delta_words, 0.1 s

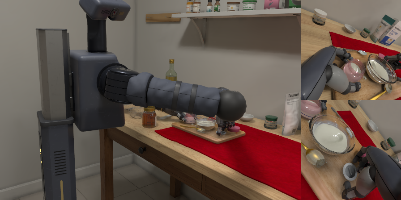R 325 445 1244, 1 100 2, 46 -2 89, 34, tips 16 13 110, 15 81 110, 6 44 74, -10 40 66, -22 39 60. L 202 428 1407, 55 43 -72, -79 0 -61, 59, tips 15 -13 125, 23 -88 126, 6 -87 125, -10 -40 64, -21 -40 58. Base. Camera 1230, 0 23 97, 100 -2 0

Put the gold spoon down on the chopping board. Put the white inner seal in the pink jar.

R down 6 close 1t500500500i500500500m500500500r499500500l500500500 L right 1 near 1 open 15t499512499i501496500m500495500r500500502l500500502
